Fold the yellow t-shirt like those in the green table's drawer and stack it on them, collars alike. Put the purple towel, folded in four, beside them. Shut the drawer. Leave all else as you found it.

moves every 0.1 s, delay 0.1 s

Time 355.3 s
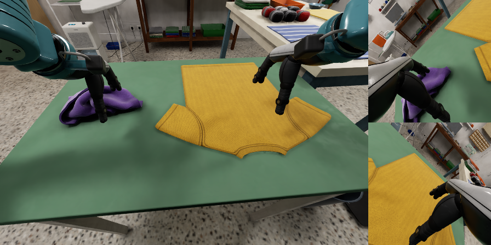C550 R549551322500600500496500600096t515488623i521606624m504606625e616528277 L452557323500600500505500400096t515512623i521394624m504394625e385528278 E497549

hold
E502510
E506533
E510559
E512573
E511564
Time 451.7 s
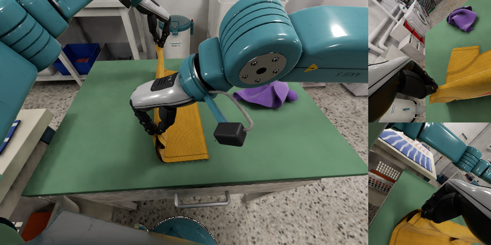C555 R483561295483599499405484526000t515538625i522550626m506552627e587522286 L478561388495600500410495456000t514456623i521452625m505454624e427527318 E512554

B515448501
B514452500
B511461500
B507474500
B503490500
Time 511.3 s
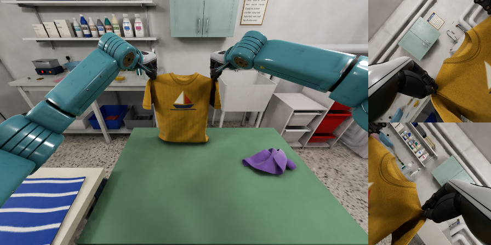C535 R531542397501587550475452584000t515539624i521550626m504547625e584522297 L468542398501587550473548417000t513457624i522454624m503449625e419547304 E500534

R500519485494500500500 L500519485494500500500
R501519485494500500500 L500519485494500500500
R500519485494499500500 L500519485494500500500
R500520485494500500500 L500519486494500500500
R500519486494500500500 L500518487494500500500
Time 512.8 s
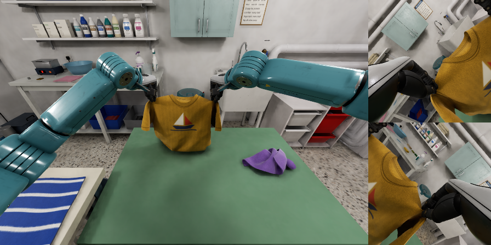C535 R531558384501594534475467591000t515540624i522550626m504547625e591525296 L468558385501594535473534410000t513457624i522454624m503449625e414555302 E500534

R500499500
hold
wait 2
L500501500
R500506501e501508502 L500506500e502508501
R500515501e502520504 L500514501499500500500e506522503
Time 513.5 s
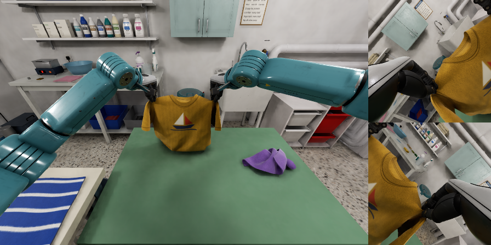C535 R531558384501594534475467591000t515540624i522550626m504547625e591526296 L468559385501594535473534410000t513457624i522454624m503449625e415556302 E500534

R500523501e503528506 L500523502e508534505
R500526502e504531507 L501527502e508539505
R500526501e504531507 L500526500e507538505
R500522499e504528506 L500522499e506534505
R500519499e504526506 L500519499e506531506
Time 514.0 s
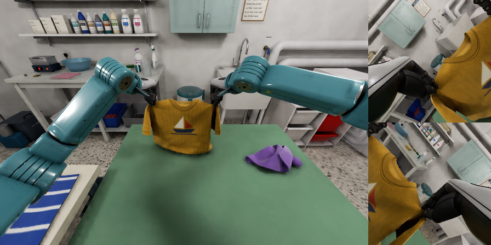C535 R531560380501594534475467591000t515540624i522550626m504547625e593531294 L468561380501594534473533409000t513457624i522454624m503449625e418564300 E500534

R500514499e504524506 L500514499e507528507
R500505499e503516504 Le508519506
Re500506502 L500499499
L500497499501500500500
hold
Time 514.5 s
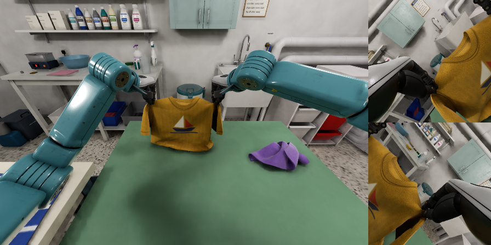C535 R531557376500594534475467591000t515540624i522550626m504547625e594532293 L468557377501594534473534410000t513457624i522454624m503449625e421566299 E500534

hold
hold
R500500499
B494500500
B481500500
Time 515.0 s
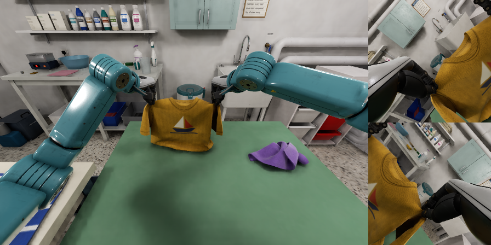C535 R531558376501594534475467591000t515540624i522550626m504547625e594532293 L468558377501594534473533410000t513457624i522454624m503449625e421566298 E500534

B465500500
B454500500
B450500500
B453500500
B462499500
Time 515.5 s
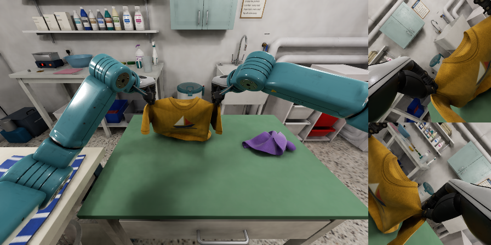C535 R531557376501594534475467591000t515540624i522550626m504547625e594532294 L468558377501594535473534410000t513457624i522454624m503449625e421566299 E500534

B477499500
B492500500
hold
L499502502
hold
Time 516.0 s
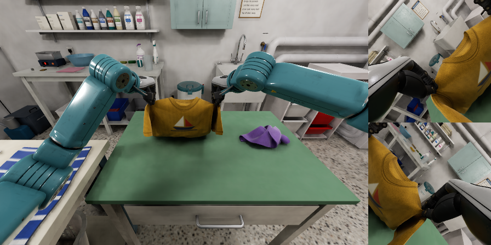C535 R531558376501594534475467591000t515540624i522550626m504547625e594532293 L468558377501594534473533410000t513457624i522454624m503449625e421566299 E500534

hold
hold
hold
hold
hold
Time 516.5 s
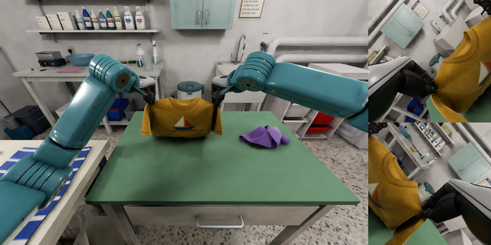C535 R531558376501594534475467591000t515540624i522550626m504547625e594532293 L468558377501594534473533410000t513457624i522454624m503449625e421566299 E500534

hold
E500510
E500529
E500545
E500544
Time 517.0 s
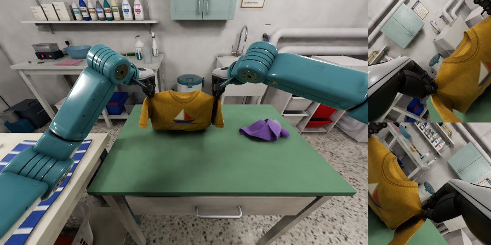C541 R531556377501594534475467591000t515540624i522550626m504547625e594530294 L468556378501594534473533410000t513457624i522454624m503449625e421564300 E500540

hold
hold
hold
hold
hold
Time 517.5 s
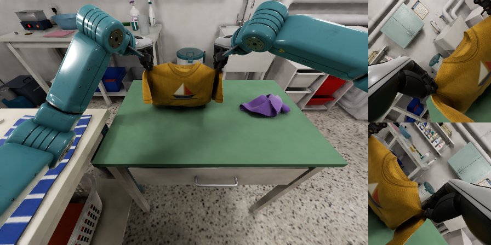C546 R531554379501594534475467591000t515540624i522550626m504547625e594528296 L468554380501594534473533410000t513457624i522454624m503449625e421563301 E500546

hold
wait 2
R500504498498500500500 L500504498498500500500
R500508495495500500500 L500508495495500500500
R500512493493500500500 L500512492493500500500
R500515491492500500500 L499514491492500500500
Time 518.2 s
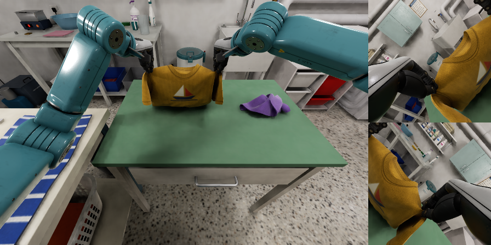C546 R531557377500596528475473593000t515540624i522550626m504547625e594529296 L468558377501596529473528408000t513457624i522454624m503449625e421563301 E500546

R500516490491500500500 L499515491491500500500
R500516491491500500500 L500516491491500501500
R500516491491500500500 L500516490491500501500
R501515491492500500500 L500515490491500500500
R500511493494500500500 L500511493493500500500
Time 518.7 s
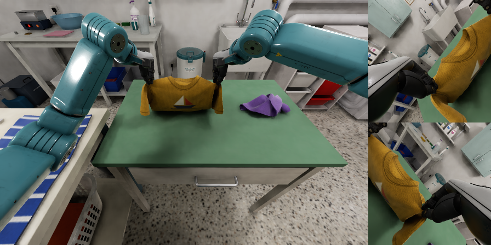C546 R531566371500599513475488596000t515540624i522550626m504547625e594530296 L467566372500599513473512404000t513457624i522454624m503449625e421565300 E500546

R500507495495500500500 L499507496496500500500
R500504498 L500504498498500500500
L500501499
R500500500
hold
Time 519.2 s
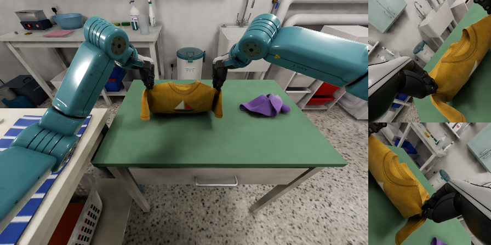C546 R531568370500600508475492597000t515540624i522550626m504547625e594531296 L467568370500600509473508404000t513457624i522454624m503449625e421565300 E500546

hold
hold
hold
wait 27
R500501499499498498500 L500501499499503502500
R499501498499496496500 L500502498498505504500
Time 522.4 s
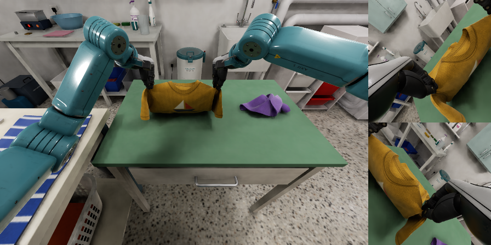C546 R531568369501600508474493596000t515540624i522550626m504547625e593531296 L467568370499600508472508404000t513457624i522454624m503449625e421565300 E500546

R499502497498494494500 L500502498498506506500
R499503497497492493500 L501502497497508507500
R499503497496492493500 L502503496496509507500
R499503496496492492500 L501503496497508507500
R499503496497491492500 L501503496497508508500
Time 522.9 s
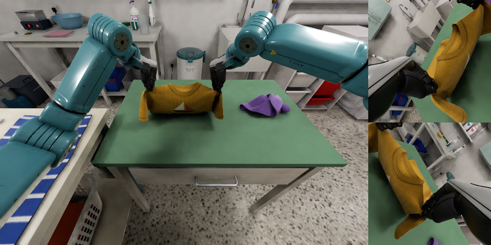C546 R530570367513599503461502592000t514540624i522550626m504547625e590529298 L467570368487599504458498409000t513457624i522454624m503449625e422562302 E500546

R499503496497491492500 L500503496496509508500
R499503496497492493500 L501503496496509507500
R499503496497492493500 L501503496497508507500
R499503496497492492500 L501503496497508507500
R499503496496492492500 L501503496497509508500
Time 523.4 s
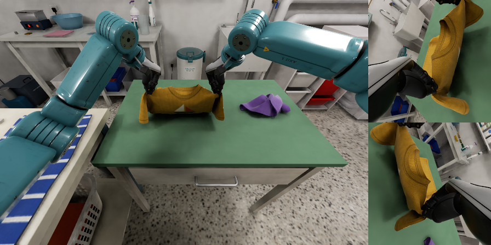C546 R530571365526596501448514584000t514540624i522550626m504547625e587528299 L467571366474597501445486418000t513456624i522453624m503449625e424559303 E500546

R499503496496491492500 L501503497497509508500
R499503496497492493500 L501503497497508507500
R499502497498494495500 L501503497497506505500
R499502498498496496500 L500501498498504504500
R500501499499498498500 L500500499t506477488
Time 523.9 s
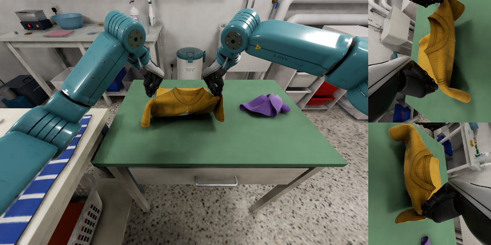C546 R530573363537593500440525576000t514541624i522550626m504547625e583527301 L467573364463593501437475426000t513452623i522454624m504450625e426557304 E500546

hold
hold
Lt504488495i498507497m501505498
hold
Lt504489496i498507497
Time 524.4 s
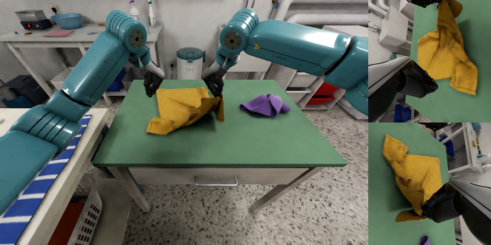C546 R530573363538593500439525575000t514541624i522550626m504547625e583527301 L467573364462593501437475427000t512453623i521452625m504449626e426556304 E500546

Lt504494498i499505498m500504498
Lt503498499i500501499m500502499
Lt502502500i501499501m499500500
Lt502503500i501498501
Lt501501500i501500501
hold
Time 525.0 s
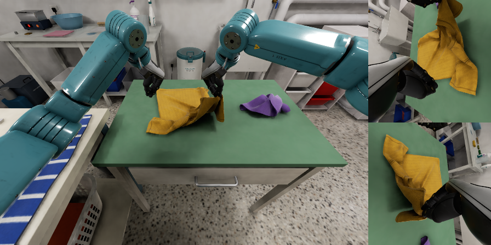C546 R530573363537593500439525575000t514541624i522550626m504547625e583527301 L467573364462593501437475426000t513455623i522450626m503449626e426557304 E500546

Lt501500500
Lt501501500i500499500
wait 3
Lt501499499m501500500
hold
Lm501501499
L500502499500501499500t501500500i501496501m500500499
L499507497499503496500t500509501i502488503m499491501
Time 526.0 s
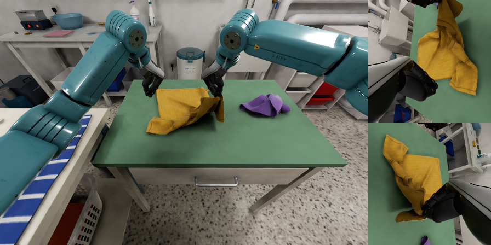C546 R530573363537593500439525575000t514541624i522550626m504547625e583527301 L467573364463593501437475427000t512457622i522452625m504449625e425557304 E500546

L497513495499505493500t500521501i503479503m499478503
L495517493498507490500t500525501i502475503m500479501
L494520492498508488500t501517500i500479500m501486499
L494521491498509488500m501494498
L495521491498509488500i498493498
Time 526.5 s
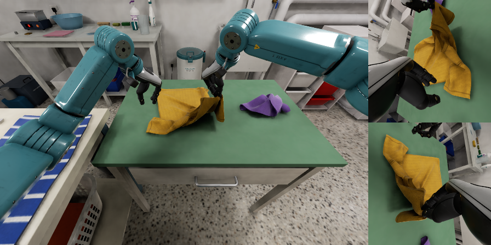C546 R530573363537593500439525575000t514541624i522550626m504547625e583527301 L466581361478598501425484435039t513481624i524429629m503427626e417567298 E500546

L495521492498509487500t501500501i499498498
L495521493499508488500
L496521494499507491500i499501499
L498521494499506494500t501499500
L500522495499504497500m500501500
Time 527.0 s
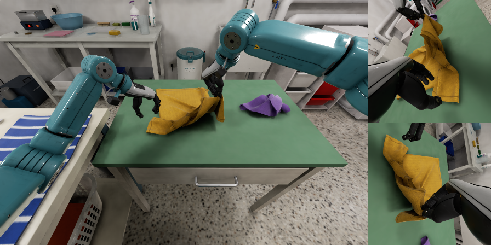C546 R530573363537593500439525575000t514541624i522550626m504547625e583527301 L464592357498600501415499448042t514482624i522425626m504425626e412577291 E500546

L501523497499503499500t501499500
L502523497499503500500
L502521498500503500500
L502516498500503500500
L501509499
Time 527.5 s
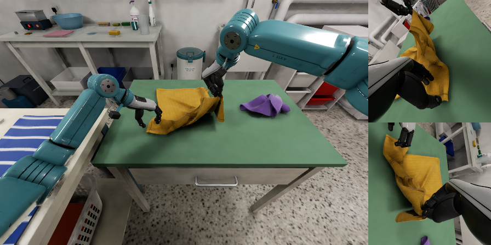C546 R530573363537593500439525575000t514541624i522550626m504547625e583527301 L465604355500600500412500453040t515481624i521425626m504426626e412582288 E500546

hold
L500501500
hold
hold
L500501500
L500504500
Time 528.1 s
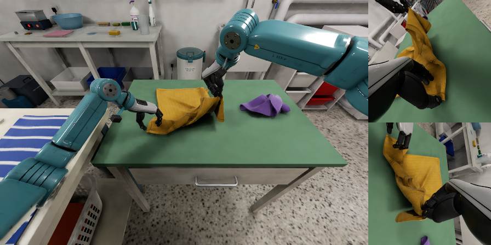C546 R530573363537593500439525575000t514541624i522550626m504547625e583527301 L465606355500600500411500454040t515481624i521425626m504426626e412582287 E500546

L500506500
L500506500
L500505500
L500504500
L500503500
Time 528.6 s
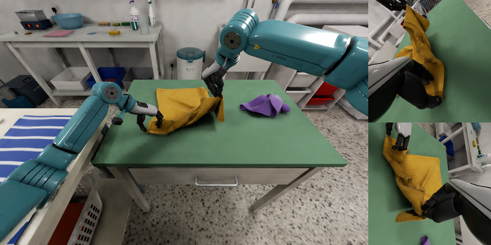C546 R530573363537593500439525575000t514541624i522550626m504547625e583527301 L465609355500600500411500454040t515481624i521425626m504426626e412583287 E500546

L500503500
L500503500
L500504499
L500505499
L500506499i500500499
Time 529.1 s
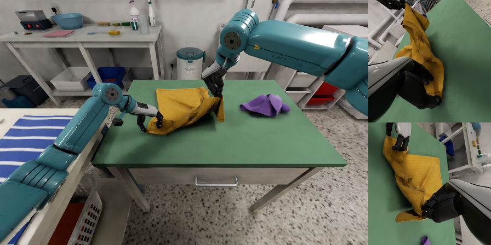C546 R530573363537593500439525575000t514541624i522550626m504547625e583527300 L465610355500600500411500454040t515481624i521425626m504426626e412583286 E500546

L500506498
L500506498
L500507497i499500500
Lm501499500
hold
L499500500500500500500
Lt501500500
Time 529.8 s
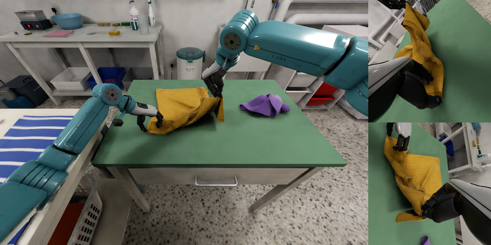C546 R530573363537593499439525575000t514541624i522550626m504547625e583527301 L464610356500600501411501454040t515481624i521426625m505426625e411583286 E500546

R499499500
Lm499500500
hold
L500500500500500500500i501500500
hold
hold
L499501501
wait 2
